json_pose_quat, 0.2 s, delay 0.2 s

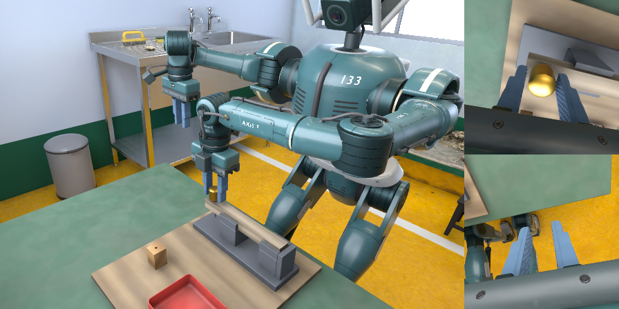R 345 -297 216, 0 0 -100, -1 -100 0, 25. L 417 -77 120, 0 0 -100, -3 100 0, 36. Base. Camera 851 422 563, -62 -64 -46, -72 69 2
{"right": {"position": [0.345, -0.297, 0.216], "rotation": [0.002, -1.000, 0.005, 0.000], "gripper": 0.025}, "left": {"position": [0.417, -0.077, 0.120], "rotation": [0.002, -0.017, 1.000, 0.001], "gripper": 0.036}, "base": [0.000, 0.000, 0.000]}

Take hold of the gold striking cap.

{"left": {"position": [0.418, -0.077, 0.120], "rotation": [0.002, -0.457, 0.889, 0.001]}}
